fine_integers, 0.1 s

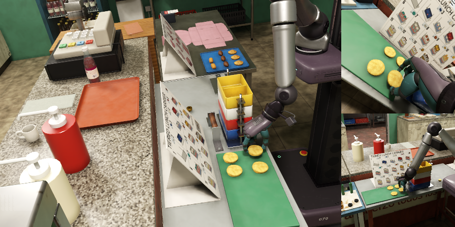R 408 364 46, 0 0 -100, 100 9 0, 34, tips 15 13 124, 15 78 125, 6 45 63, -10 42 57, -22 41 51. Base. Camera 688 1254 872, 1 -83 -56, -99 7 -13
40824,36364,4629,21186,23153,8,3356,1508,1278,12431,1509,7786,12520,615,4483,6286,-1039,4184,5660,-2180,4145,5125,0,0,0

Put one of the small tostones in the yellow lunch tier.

40841,36322,10908,21187,23149,-4,1850,1538,2461,12327,1618,6578,12348,615,4485,6274,-1063,4201,5652,-2123,4111,5140,-15,-3,1
